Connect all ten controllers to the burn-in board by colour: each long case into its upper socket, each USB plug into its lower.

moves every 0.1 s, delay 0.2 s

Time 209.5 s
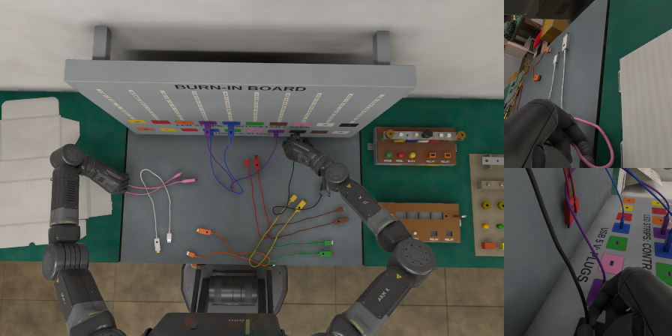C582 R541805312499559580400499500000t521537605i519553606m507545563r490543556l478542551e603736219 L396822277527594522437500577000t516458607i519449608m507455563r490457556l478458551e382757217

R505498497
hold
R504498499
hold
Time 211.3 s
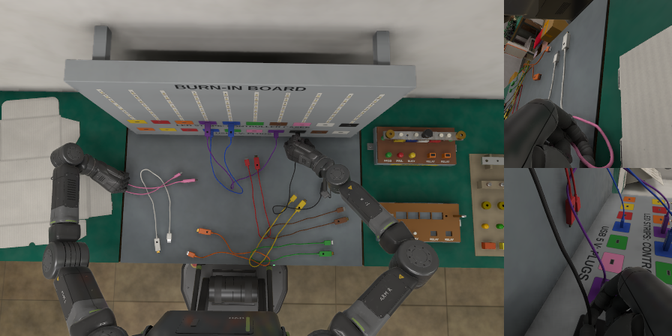C582 R543804311501559581400500501000t518539605i519552608m507545562r490543556l478542551e604736217 L396822277527594521437500578000t516458607i519449608m507455563r490457556l478458551e382757216

Rt501514492i503485490
hold
Rt502515491i504484489
Rt502517489i504483487
Rt502517490
hold
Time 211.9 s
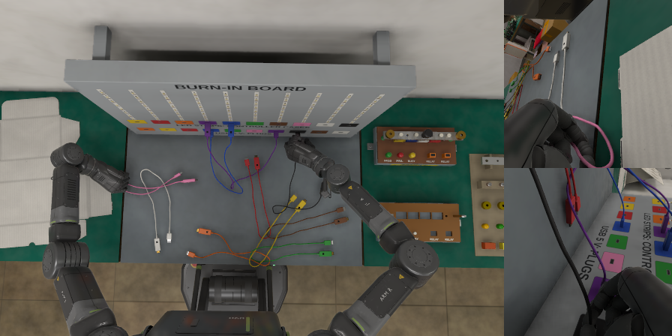C582 R543804311501559581400500501000t518539605i519550607m507545563r490543556l478542551e604736217 L396822277527594522437500578000t516458607i519449608m507455563r490457556l478458551e382757217

hold
hold
hold
hold
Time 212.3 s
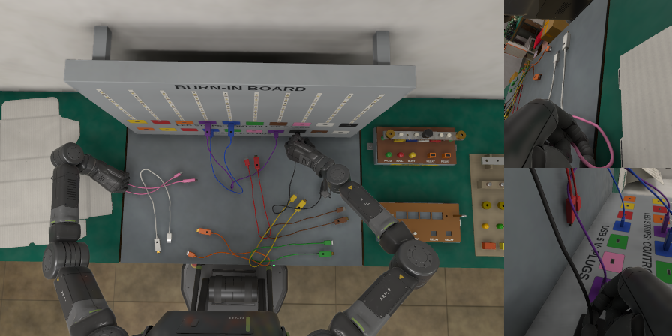C582 R543804311501559581400500501000t517540605i520549607m507545563r490543556l478542551e604736217 L396822277527594522437500578000t516458607i519449608m507455563r490457556l478458551e382757217

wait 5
Rt502511494i502491492m500500502r500499502l500499501
Rt501498500i500506499m500497504r500496504l501498503
Rt500487502i498518501m500499509r500498508l501498507
Rt500484503i497519501m500500506r500499505l501499505
Rt499485502i497515501m500500506r500500503
Ri499506500m499500504r500500502l500500502
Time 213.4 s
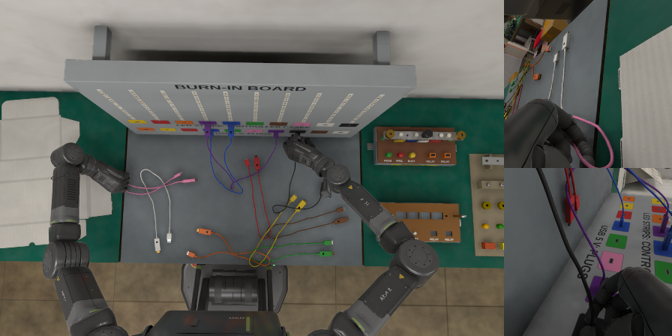C582 R543804311500558581400500501003t518533605i519561607m507543569r490540562l479539556e604736217 L396822277527594522437500577000t516458607i519449608m507455563r490457556l478458551e382757217

Rt500499500i500501500
R500499498i500499500m500500501r500500502l500500502
R501495491t500502500r500500502
R503490483i500499500
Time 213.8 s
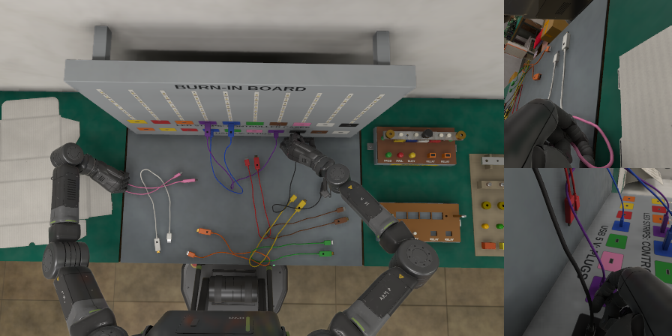C582 R543804311501559581400500501019t517523607i517570608m506544574r490540565l479539559e604736217 L396822277527594521437500577000t516458607i519449608m507455563r490457556l478458551e382757217

R505486475500501500500
R506483469
R509482465500503500500
R512483463500504500500
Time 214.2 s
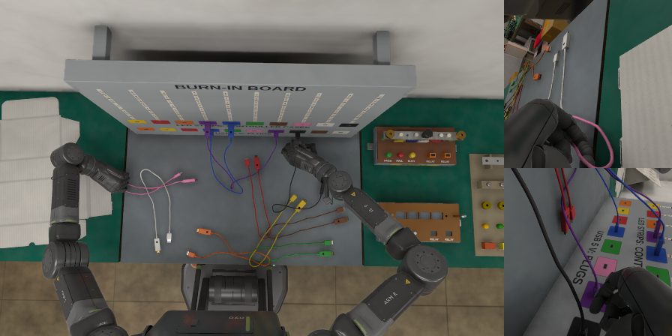C582 R544801304501559581400500502016t517525607i517569608m506543574r490540566l479539559e608733214 L396822277527594521437500578000t516458607i519449608m507455563r490457556l478458551e382757217

R513487466500504500500
R512491472
R508495483500501500500
R504498492
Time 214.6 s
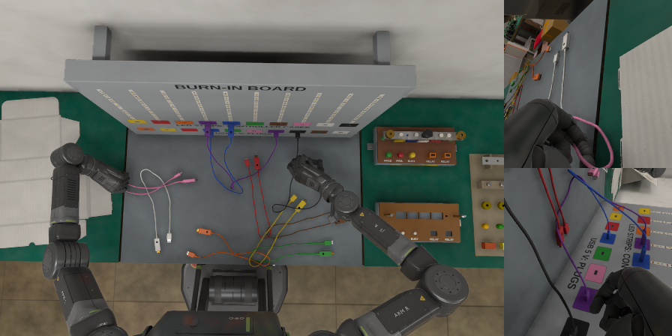C582 R549795291505559581400500506016t517525607i517569608m506543574r490540566l479539559e615726204 L396822277527594522437500577000t516458607i519449608m507455563r490457556l478458551e382757217

hold
R500499500
hold
hold
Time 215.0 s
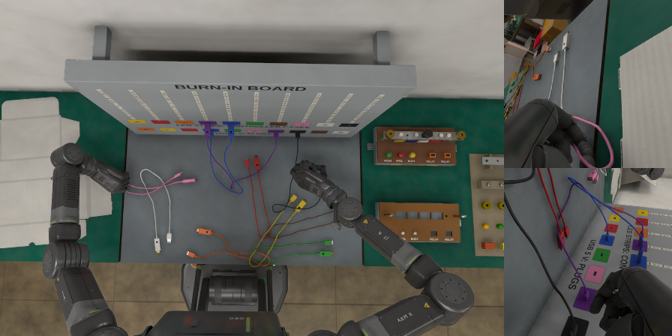C582 R550794288505559581400500507016t517525607i517569608m506543574r490540566l479539559e617725199 L396822277527594522437500577000t516458607i519449608m507455563r490457556l478458551e382757217

Rt500498503i499504506
Rt501489513i498515515
Rt502476517i498528516
Rt501470512i500530508
Rt500475504i501518501
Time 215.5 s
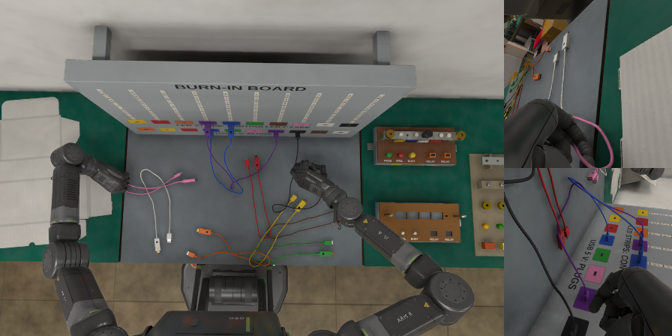C582 R550794288505559581400500507023t517521612i516575616m506543574r490540566l479539559e617725199 L396822277527594522437500578000t516458607i519449608m507455563r490457556l478458551e382757217

Rt497486499i501507498
hold
hold
hold
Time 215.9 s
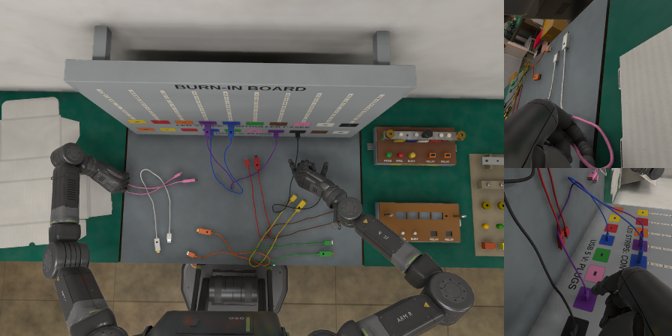C582 R550794288505559581400500507069t517489624i515605624m506543574r490540566l479539559e617725199 L396822277527594522437500577000t516458607i519449608m507455563r490457556l478458551e382757217

R505498491500501500500t499505501i499500500
R512497481500502500500t499511501i499494500
R519496471500503500500t500516501i500489500
R522496467500504500500t500513501i500489500
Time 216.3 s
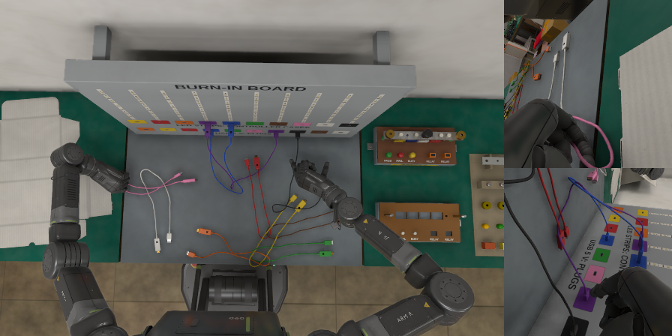C582 R551794287505559581400500507068t516489623i515601625m506543574r490540566l479539559e618725198 L396822277527594521437500577000t516458607i519449608m507455563r490457556l478458551e382757217

R522501467500504500500t500512500i500490500
R519507471500504500500t500513500i500488500e505497471
R517512474500504500500t500512500i500489500e503497478
R513521479500504500500t500511500i500489500
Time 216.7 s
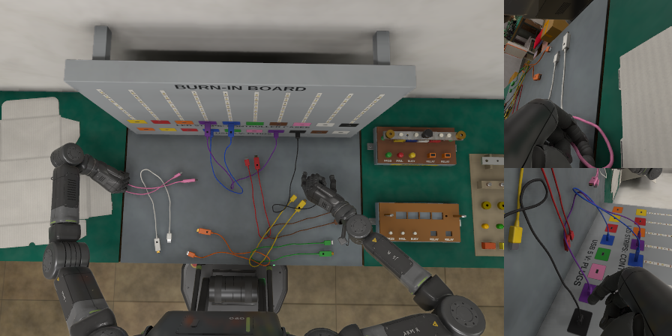C582 R559793276509559580401500512044t515506625i515588626m506543574r490540566l479539559e622723185 L396822277527594522437500578000t516458607i519449608m507455563r490457556l478458551e382757217

R510531484500504500500t500509500i500489500
R505535491500503500500t500507500i500494500
R503532496500502500500t500503500i500495500
R501527499t500501499i500496499
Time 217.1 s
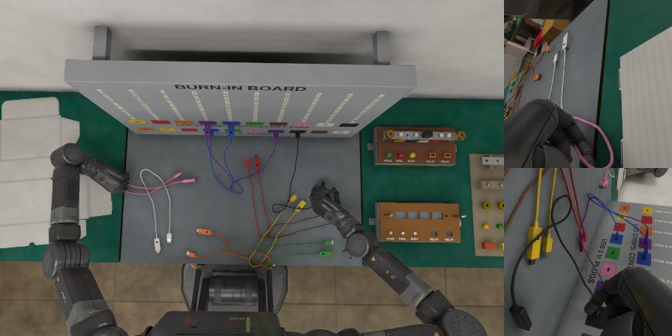C582 R564801267514559580401500517023t515520625i515573626m506543574r490540566l479539559e622725178 L396822277527594522437500577000t516458607i519449608m507455563r490457556l478458551e382757217

R501522499t500508498i501489498m500500499r500500498l500500499
R500513499t500501500i500499500m500500501r499500500l501500500
Ri500503501m500500501
Rr500500501l500500501
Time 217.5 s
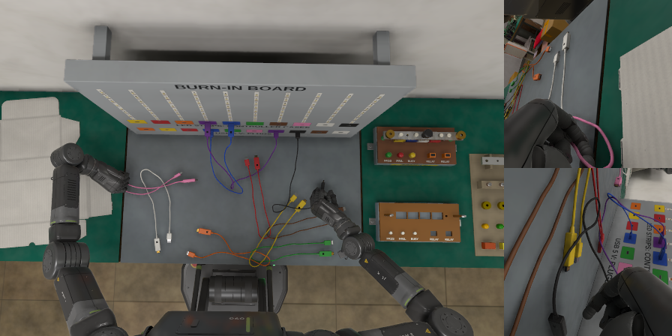C582 R565812267515559579402500519014t515525624i515566625m506543574r490540566l478539559e620734177 L396822277527594522437500577000t516458607i519449608m507455563r490457556l478458551e382757217

hold
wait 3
R500500500
R503503502
R506506503
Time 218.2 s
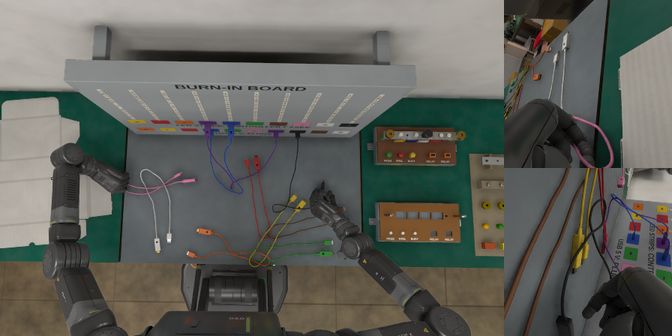C582 R565814266515559579402500519016t515525624i515569626m507543575r490540566l478539560e619735177 L396822277527594522437500577000t516458607i519449608m507455563r490457556l478458551e382757217

R506508503501499500500
R504509501
R505506499
R508502498
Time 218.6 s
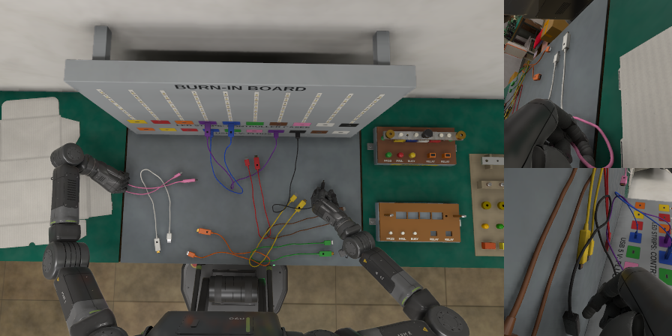C582 R567816267515559580402500518016t515525624i515569626m507543575r490540566l478539560e619736178 L396822277527594522437500577000t516458607i519449608m507455563r490457556l478458551e382757217

R511499498
R511499497
R510498498
R506497498
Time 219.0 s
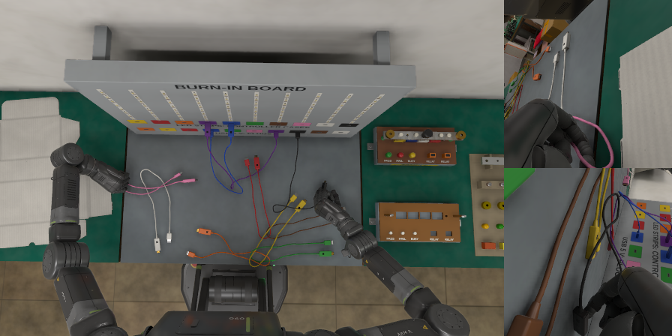C582 R570818267514558580402500518016t515525624i515569626m507543575r490540566l478539560e619734179 L396822277527594522437500577000t516458607i519449608m507455563r490457556l478458551e382757217

R496493498i499500499
R487489498
R487491498
hold
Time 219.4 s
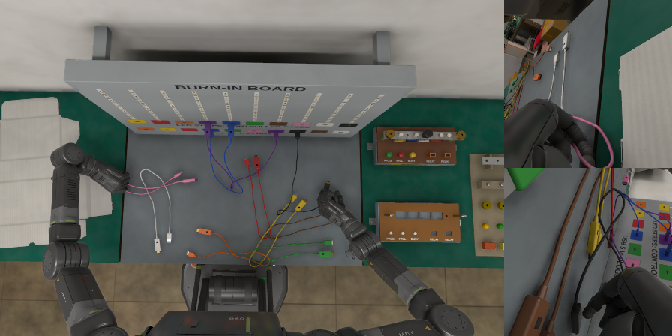C582 R572817266514558580402500518016t515525624i515569626m507543575r490540566l478539560e620732179 L396822277527594522437500577000t516458607i519449608m507455563r490457556l478458551e382757217

Ri500500501
R500499500
hold
hold
hold
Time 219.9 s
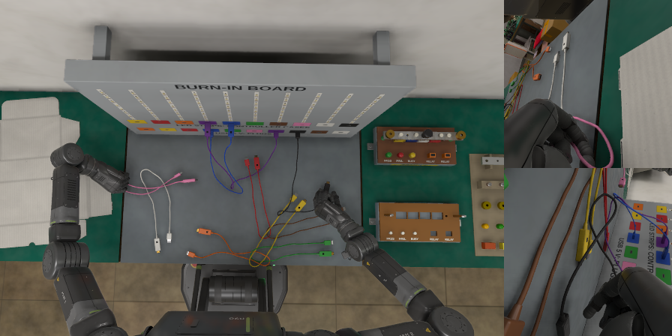C582 R569814266514558580402500518016t515525624i515569626m507543575r490540566l478539560e620732178 L396822277527594522437500577000t516458607i519449608m507455563r490457556l478458551e382757217

R499505500500504499500t500501500i500497500
R499511499500508499500t500505500i501493500
R499515498499507500500i501493500
R500513499t500505500i501492500
R500508500t500504500i501493500
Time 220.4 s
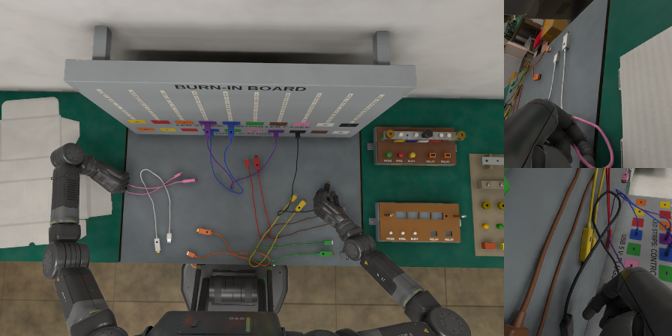C582 R569816266518558579403500523013t515526624i515566626m507543575r490540566l478539560e619736177 L396822277527594522437500577000t516458607i519449608m507455563r490457556l478458551e382757217

Rt500504500i500498499
Rt500503499i500495498
Rt501507498i501490497m500500498r500500498l501500498
Rt502511496i503485495m500500497r500500497
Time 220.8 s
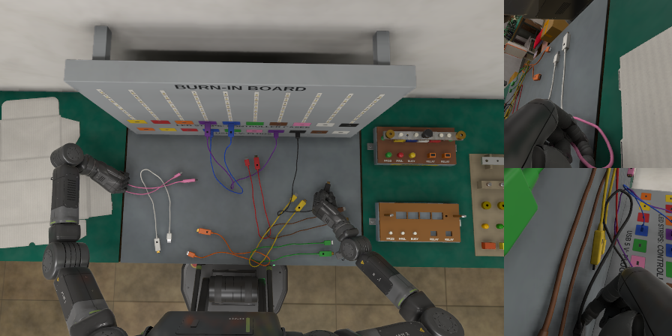C582 R569820266521559578403500525006t515530625i516560626m507543575r490540566l478539560e618739176 L396822277527594522437500577000t516458607i519449608m507455563r490457556l478458551e382757217

Rt502513496i503485495m500500497r500500497l501500497
Rm500500497r500500497
Rm500500497r500500497l500500498
Rm500500497r500500497l500500498
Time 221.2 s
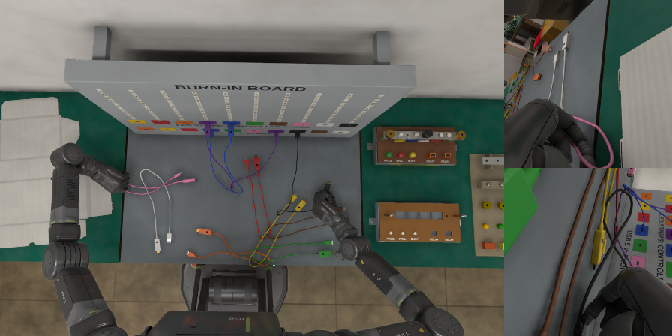C582 R568820266521558579403500525005t515531624i516559626m507543572r490540563l479539557e618739176 L396822277527594522437500577000t516458607i519449608m507455563r490457556l478458551e382757217

Rm500500497r500500497l500500498
hold
Rm500500497r500501497l500501498
hold
Rm500500497l500501498
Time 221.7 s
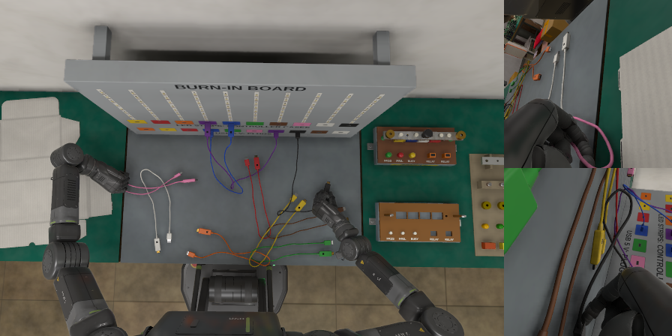C582 R568820266521558579403500525005t515531624i516559626m507544566r490541558l479540553e618739176 L396822277527594522437500577000t516458607i519449608m507455563r490457556l478458551e382757217

hold
Rm500501498r499501499l500501498
hold
R501497499t503522492i504477490r500502500l500501500
R501492499t504531486i506467483r500501500
R501483500t504528488i506471486r500501499
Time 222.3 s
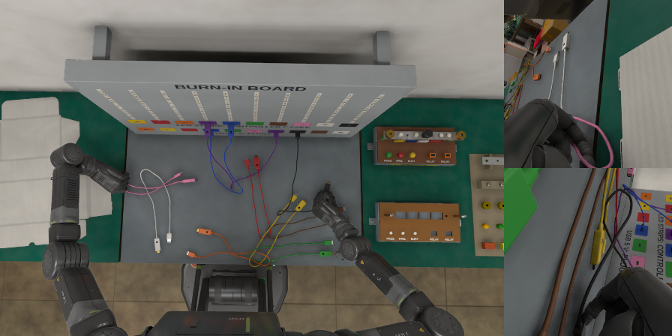C582 R568820266521558578403500525005t515531624i516559626m507545563r490542557l478542551e618739176 L396822277527594522437500577000t516458607i519449608m507455563r490457556l478458551e382757217

R501478500t502520493i504479491m500501499l500500499
R504472501497499501500t502514496i503484494
R508470502493499502500
R510472503492498502500
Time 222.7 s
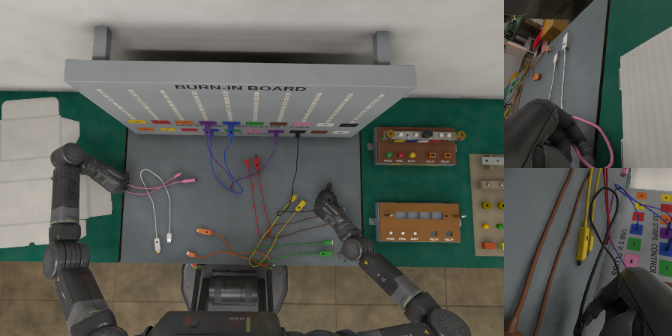C582 R569814265521559578403500525005t515532624i516559626m507545563r490543556l478542551e619734176 L396822277527594522437500578000t516458607i519449608m507455563r490457556l478458551e382757217

R510480502493498502500
R508486502494498502500e502491495
R510488502494499502500e501499491
R511488502494499502500e500501489
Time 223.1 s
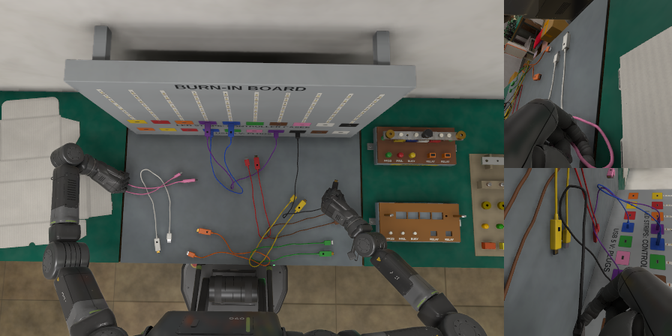C582 R573805266517567572403500523006t515531624i516558626m507546562r490543556l478542551e622724177 L396822277527594522437500577000t516458607i519449608m507455563r490457556l478458551e382757217

R514487503493499502500
R524481506490497503500
R534473509486495503500
R539466512487494504500
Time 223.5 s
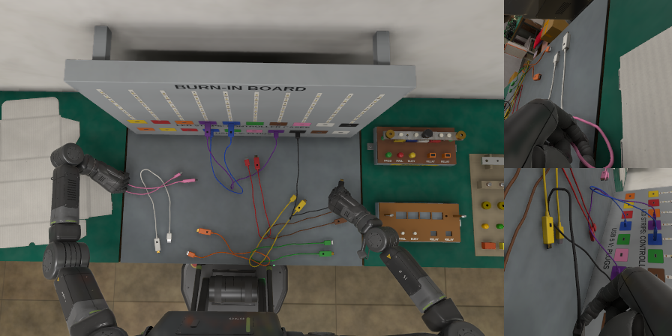C582 R577800267514574566402499521006t515531624i516558626m507546562r490543556l478542551e623723173 L396822277527594522437500577000t516458607i519449608m507455563r490457556l478458551e382757217

R536462516491494503500t502518494i502482493
R521459522498493502500t503521493i503479492
R502458526505493501500t502518495i503483494
R484462527511494500500t502516495i503484494
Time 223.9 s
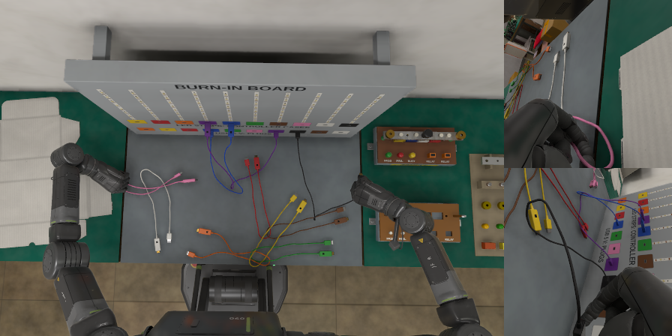C582 R591788272505583555401497514006t515531624i516558625m507546562r490543556l478542551e623717175 L396822277527594522437500578000t516458607i519449608m507455563r490457556l478458551e382757217

R475468526515495500500
R472477527517495500500
R476485529517496500500t502517494i502482493
R482496529514497500500t503521493i503479492
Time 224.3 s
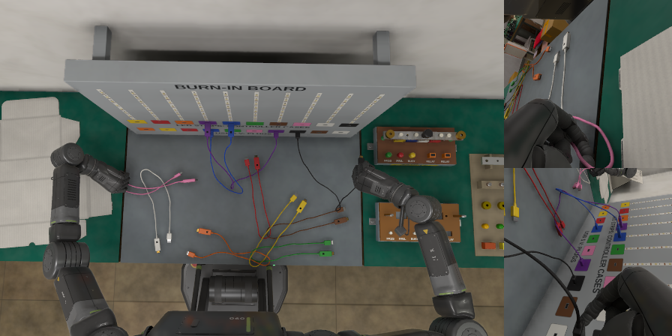C582 R585774283500574567400495505005t515531624i516559626m507546562r490543556l478542551e622723177 L396822277527594522437500577000t516458607i519449608m507455563r490457556l478458551e382757217

R489504527511497500500t502516495i503484494
R494509524508498501500
R497511520506499501500
R499511515
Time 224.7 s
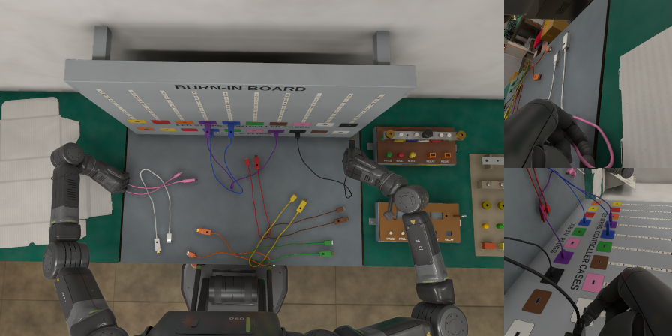C582 R579772295496561579400495499006t515531624i516558626m507546562r490543556l478542551e618736183 L396822277527594522437500578000t516458607i519449608m507455563r490457556l478458551e382757217

R500508510
R500504505
hold
hold
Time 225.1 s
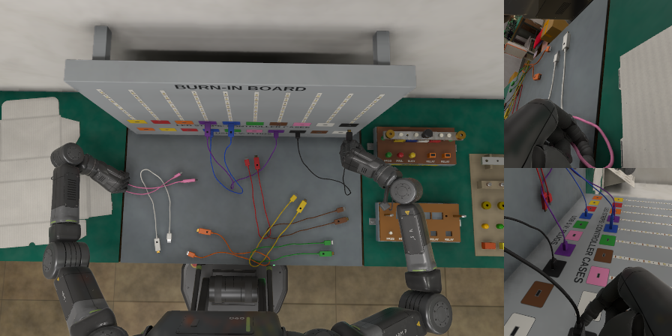C582 R578776301495558581400494499006t515531624i516558626m507546562r490543556l478542551e614744188 L396822277527594522437500577000t516458607i519449608m507455563r490457556l478458551e382757217

hold
hold
hold
hold
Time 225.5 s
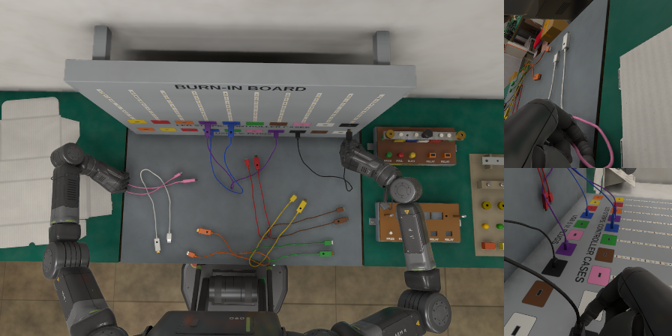C582 R578776301496558581400494499006t515531624i516558626m507546562r490543556l478542551e613744188 L396822277527594522437500577000t516458607i519449608m507455563r490457556l478458551e382757217

hold
hold
hold
hold
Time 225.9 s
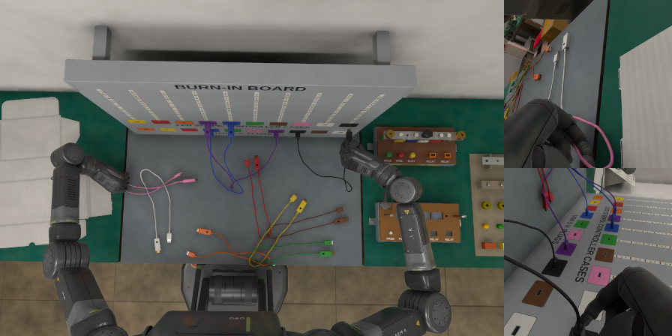C582 R578776301496558581400494499006t515531624i516558626m507546562r490543556l478542551e613744188 L396822277527594522437500577000t516458607i519449608m507455563r490457556l478458551e382757217

R500499502500500499500
R500499505500500498500
R499498506499500498500
R499499505
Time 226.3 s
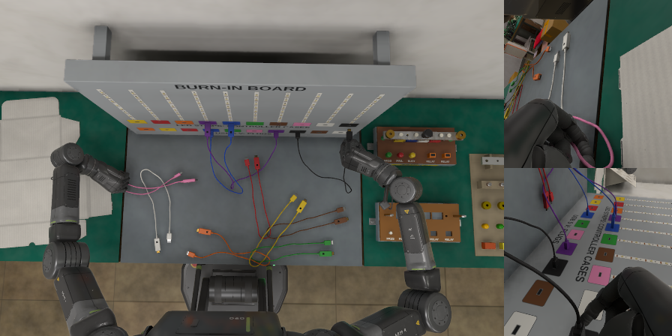C582 R578776302496558581400495499006t515531624i516558626m507546562r490543556l478542551e613744189 L396822277527594522437500577000t516458607i519449608m507455563r490457556l478458551e382757217

R499498504
R499499504500499499500
R500499503500499497500
R500499503500499494500
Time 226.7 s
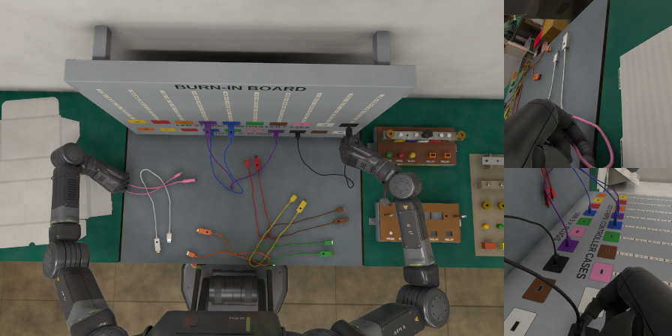C582 R578776304497559581400496499006t515531624i516558626m507546562r490543556l478542551e613744191 L396822277527594522437500578000t516458607i519449608m507455563r490457556l478458551e382757217

R500499503500499491500
R500498503500498491500t502518494i502483493
R501499503500498499500t502521493i503479492
R502499504500498506500t502524491i504476490
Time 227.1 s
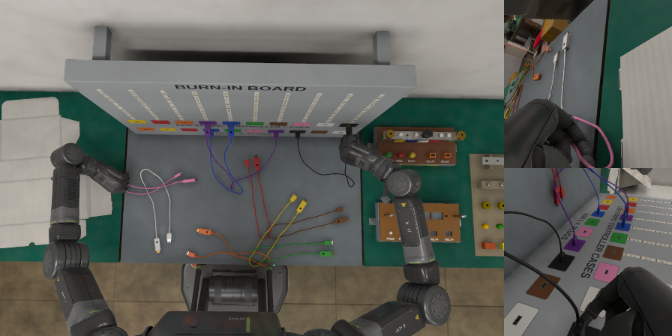C582 R578776305500559581400505497006t516531624i516558626m507546562r490543556l478542551e613743193 L396822277527594522437500578000t516458607i519449608m507455563r490457556l478458551e382757217

R501500505500499503500t503527489i505474488
R501500506501500497500t503530487i506470485
R500499506501500499500t503532485i505467482
R501499507501500505500t502532486
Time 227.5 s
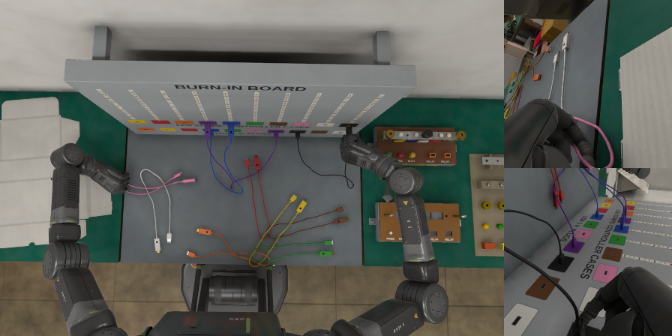C582 R578776305497560580400504494005t517532624i517559626m507546562r490543556l478542551e612744195 L396822277527594522437500578000t516458607i519449608m507455563r490457556l478458551e382757217

R502499508500500504500t502531486
R501500508500501499500
R501499507501501497500
hold
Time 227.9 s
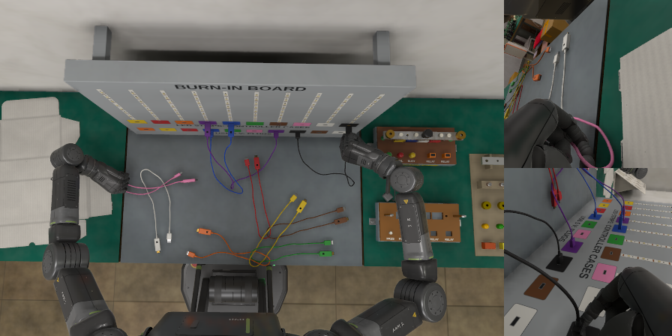C582 R578776306496559580400501494004t517532624i516558626m507546562r490543556l478542551e611744195 L396822277527594522437500578000t516458607i519449608m507455563r490457556l478458551e382757217

R501500505
hold
hold
R500499501500503504500
R500499497500504507500
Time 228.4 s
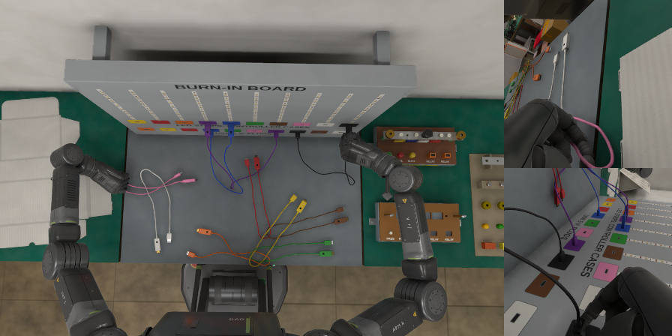C582 R578776307497559581400504494004t517532624i516558626m507546562r490543556l478542551e611744196 L396822277527594522437500577000t516458607i519449608m507455563r490457556l478458551e382757217

R500499498500504506500
R500499500t502529488i506470485
Rt501521492i504477490r500501499
hold
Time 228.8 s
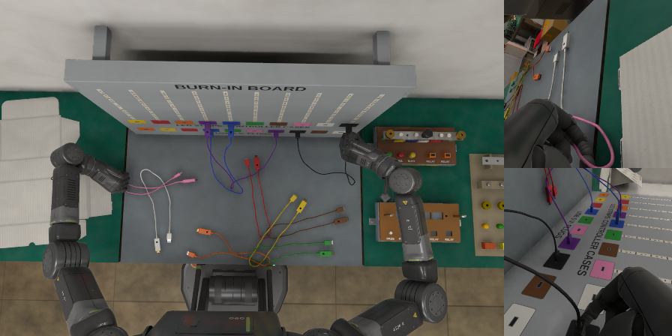C582 R578776306497559581400497498004t515532624i516558626m507546562r490543556l478542551e612745194 L396822277527594522437500577000t516458607i519449608m507455563r490457556l478458551e382757217

Rt502524490i505474488
Rt501517494i502481492
R500499500t501516495i503482493
Rt502519494i504481492
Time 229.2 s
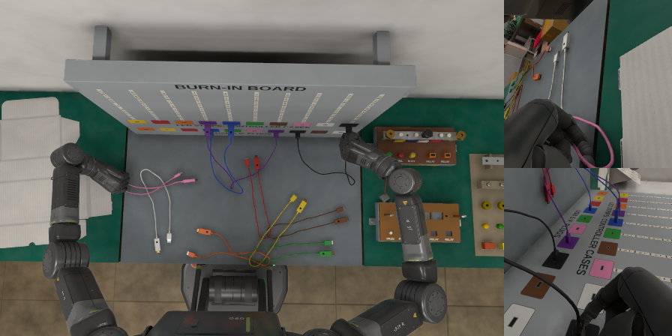C582 R578776307497559581400497498005t515532624i516558626m507546562r490544555l478542550e612745194 L396822277527594522437500577000t516458607i519449608m507455563r490457556l478458551e382757217

hold
Rt501520493i501479491
Rt501523491i501476489r500500501
Rt502526489i505473487
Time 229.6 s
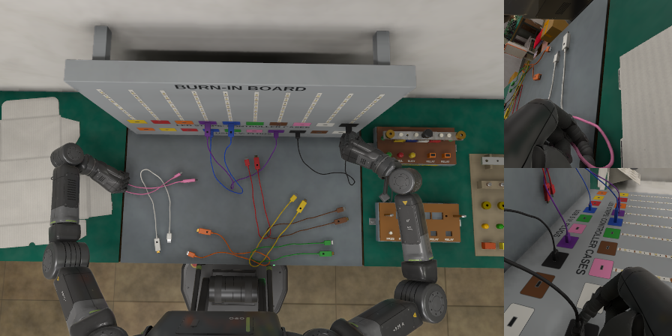C582 R578776307497559581400497499005t516532624i516558626m507546562r490544555l478542550e612745194 L396822277527594522437500577000t516458607i519449608m507455563r490457556l478458551e382757217

Rt503529488i506470485
Rt504532486i507467483
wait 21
Rt503529488i506470485
Rt501514496i502486495
Rt500499500i500501500
hold
Rt500498500i500501500
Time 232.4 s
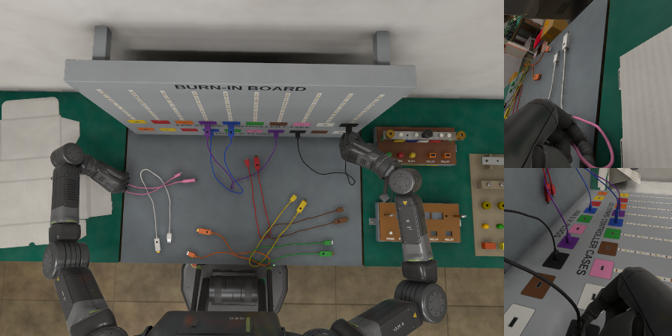C582 R578776307497559581400497499005t515532624i516558626m507546562r490544556l478542550e612745194 L396822277527594522437500577000t516458607i519449608m507455563r490457556l478458551e382757217

Rt500498500i500501500
Rt500496500i499503500
Rt500493500i499509499m500499505r500498503l501498504
Rt500496500m500498507r500499503l500499503
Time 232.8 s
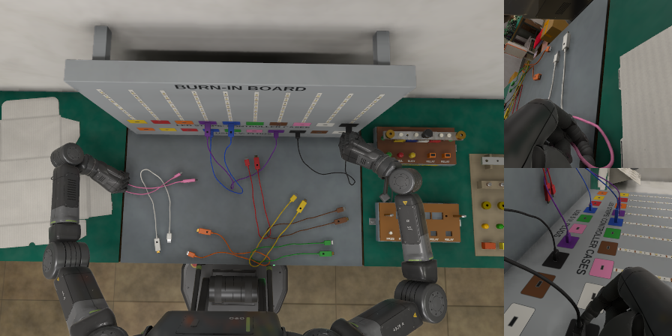C582 R578776307497559581400497499009t515529624i516561626m507546562r490544556l478542550e612745194 L396822277527594522437500577000t516458607i519449608m507455563r490457556l478458551e382757217

Ri500505499m500497506r500499505l501498505
Ri500501500m499500505r500499503
R497496493m499500505r500497504l500500502
R495492485m500501504r500498504l500500502
